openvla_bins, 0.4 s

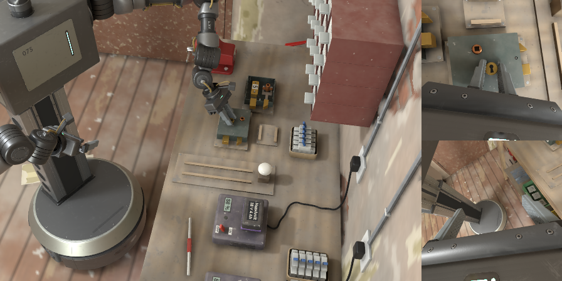R -406 -13 1473, 23 -15 96, 91 38 -16, 110. L 76 -80 1821, 51 71 48, -45 70 -56, 23. Base. Camera 1431, 1 -62 -78

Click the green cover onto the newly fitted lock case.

128 128 128 128 128 128 255 128 132 134 128 128 128 1 128 128 128
